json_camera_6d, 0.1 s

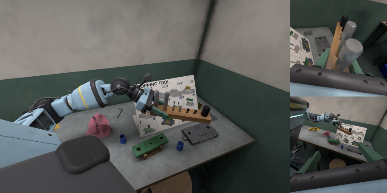R 399 241 55, -60 -31 74, 71 -63 31, 110. L 84 58 468, 87 49 11, -21 55 -81, 50. Base. Head 42 34. Camera 553, 0 -83 -56
{"right": {"position": [0.399, 0.241, 0.055], "rotation": [-0.367, -0.710, -0.601, 0.711, -0.631, 0.311], "gripper": 0.110}, "left": {"position": [0.084, 0.058, 0.468], "rotation": [0.453, -0.679, -0.577, -0.208, 0.549, -0.809], "gripper": 0.050}, "base": [0.000, 0.000, 0.000], "head": [0.732, 0.592]}

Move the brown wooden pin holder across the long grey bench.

{"right": {"position": [0.399, 0.241, 0.055], "rotation": [-0.367, -0.710, -0.601, 0.712, -0.631, 0.309], "gripper": 0.110}, "left": {"position": [0.084, 0.057, 0.467], "rotation": [0.443, -0.684, -0.579, -0.208, 0.549, -0.809], "gripper": 0.040}, "base": [0.000, -0.018, 0.111], "head": [0.732, 0.595]}
